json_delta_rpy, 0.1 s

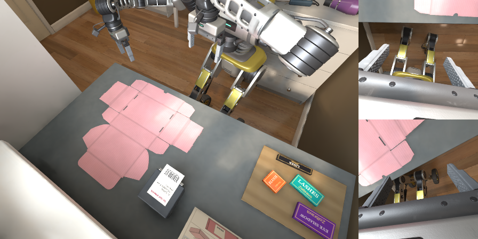R 400 -324 893, 5 24 -97, -14 -96 -25, 110. L 276 42 1034, 0 0 -100, 0 -100 0, 110. Base. Camera 695 360 1459, -32 -38 -87, -70 71 -5

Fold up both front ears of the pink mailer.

{"right": {"position": {"x": 5.9, "y": 11.9, "z": 2.2}, "rotation": {"roll": -1.5, "pitch": -0.4, "yaw": 2.2}}}
